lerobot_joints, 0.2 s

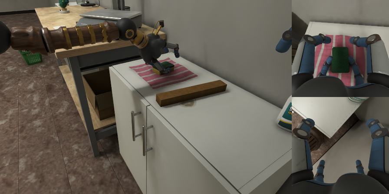R joints 39 56 -60 87 51 -111 122, 765 -278 295, 1 2 -100, -3 -100 -2, 195, tips 0 -110 179, 109 0 179, 0 109 179, -109 0 179. L joints 42 18 -47 79 2 -40 149, 864 332 61, 78 7 -62, 50 -67 55, 87, tips 0 53 179, 53 0 179, 0 -53 179, -53 0 179. Torso joints 508. Camera 354 -333 414, 41 71 -57, 86 -50 0
{"right_j1.pos": 38.8, "right_j2.pos": 55.6, "right_j3.pos": -60.1, "right_j4.pos": 86.5, "right_j5.pos": 50.8, "right_j6.pos": -110.7, "right_j7.pos": 122.0, "right_grip.pos": 100, "right_thumb_x.pos": 0.0, "right_thumb_y.pos": -109.6, "right_thumb_z.pos": 178.9, "right_index_x.pos": 109.4, "right_index_y.pos": 0.0, "right_index_z.pos": 179.0, "right_middle_x.pos": 0.0, "right_middle_y.pos": 109.4, "right_middle_z.pos": 179.0, "right_ring_x.pos": -109.4, "right_ring_y.pos": 0.0, "right_ring_z.pos": 179.0, "left_j1.pos": 41.8, "left_j2.pos": 18.5, "left_j3.pos": -46.9, "left_j4.pos": 78.6, "left_j5.pos": 2.3, "left_j6.pos": -40.5, "left_j7.pos": 149.1, "left_grip.pos": 44, "left_thumb_x.pos": 0.0, "left_thumb_y.pos": 53.1, "left_thumb_z.pos": 178.8, "left_index_x.pos": 53.1, "left_index_y.pos": 0.0, "left_index_z.pos": 178.7, "left_middle_x.pos": 0.0, "left_middle_y.pos": -53.4, "left_middle_z.pos": 178.8, "left_ring_x.pos": -53.3, "left_ring_y.pos": -0.4, "left_ring_z.pos": 178.7, "t1.pos": 508.2}

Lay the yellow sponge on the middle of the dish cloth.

{"right_j1.pos": 38.8, "right_j2.pos": 55.6, "right_j3.pos": -60.1, "right_j4.pos": 86.5, "right_j5.pos": 50.8, "right_j6.pos": -110.7, "right_j7.pos": 122.1, "right_grip.pos": 100, "right_thumb_x.pos": 0.0, "right_thumb_y.pos": -109.6, "right_thumb_z.pos": 178.9, "right_index_x.pos": 109.4, "right_index_y.pos": 0.0, "right_index_z.pos": 179.0, "right_middle_x.pos": 0.0, "right_middle_y.pos": 109.4, "right_middle_z.pos": 179.0, "right_ring_x.pos": -109.4, "right_ring_y.pos": 0.0, "right_ring_z.pos": 179.0, "left_j1.pos": 41.8, "left_j2.pos": 18.5, "left_j3.pos": -46.9, "left_j4.pos": 78.6, "left_j5.pos": 2.4, "left_j6.pos": -40.5, "left_j7.pos": 149.1, "left_grip.pos": 51, "left_thumb_x.pos": 0.0, "left_thumb_y.pos": 62.1, "left_thumb_z.pos": 178.8, "left_index_x.pos": 62.1, "left_index_y.pos": 0.0, "left_index_z.pos": 178.7, "left_middle_x.pos": -1.0, "left_middle_y.pos": -61.4, "left_middle_z.pos": 178.8, "left_ring_x.pos": -61.3, "left_ring_y.pos": -1.4, "left_ring_z.pos": 178.7, "t1.pos": 508.2}
